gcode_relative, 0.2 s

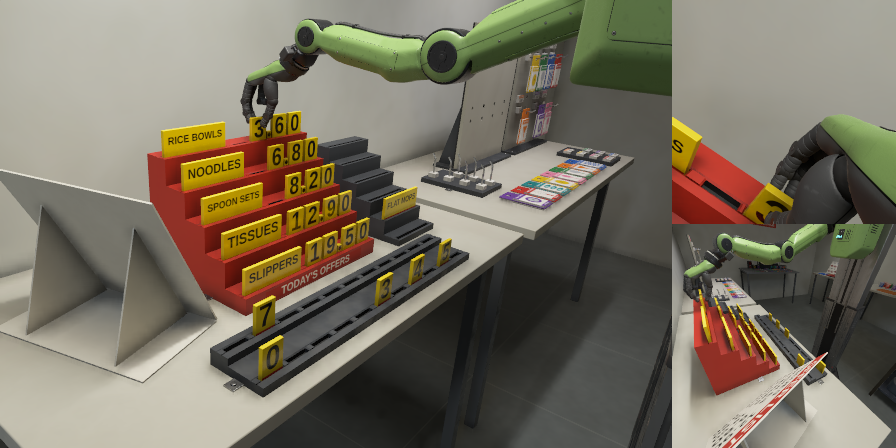R 780 -118 288, 11 7 -99, 99 -2 11, 18, tips 15 30 125, 24 63 125, 7 63 125, -10 40 66. Base. Camera -17 798 526, 50 -79 -36, -83 -55 7

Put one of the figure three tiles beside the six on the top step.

G91 G1 X-0.9 Y0.5 Z14.7 A0.0 B0.0 C0.0 S18.8
